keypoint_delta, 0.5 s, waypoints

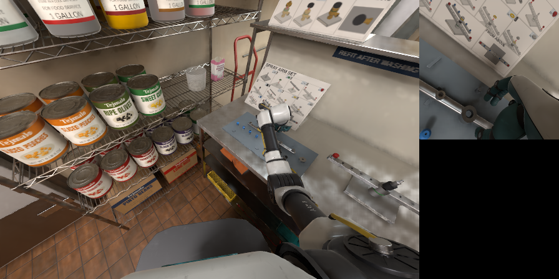R 370 571 550, 0 100 -1, 77 1 64, 46, tips 15 16 125, 24 78 125, 6 77 125, -10 40 66, -21 39 60. Base. Camera 1524, 0 76 65, 100 0 0

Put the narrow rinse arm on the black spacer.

R495504506502500502501499502t499500500r500500500l501500499 B500500500
